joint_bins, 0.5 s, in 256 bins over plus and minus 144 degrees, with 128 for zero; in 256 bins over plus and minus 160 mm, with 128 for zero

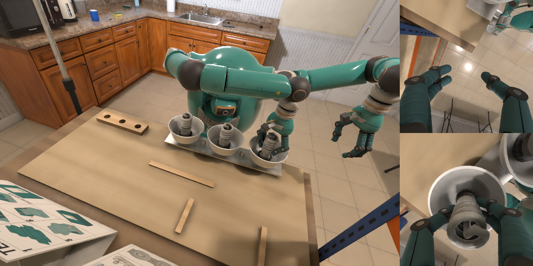R joints 133 5 -73 75 105 -91 -129, 328 220 992, 0 0 -100, -67 -74 0, 33, tips 0 -26 145, 12 25 146, -12 24 146. L joints 97 125 -57 120 -61 100 -135, 315 435 1065, -1 0 -100, -94 -34 1, 55, tips 0 36 146, 12 -36 147, -12 -36 146. Torso joints 417. Base. Camera 878 64 1462, -74 -14 -65, -26 96 9

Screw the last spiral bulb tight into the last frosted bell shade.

131 129 124 128 133 132 183 37 128 128 128 128 128 128 128 128 128 128 128 128 128 128 128 128 112 128 128 128 128 128 128 128 128 128 128 128 128 128
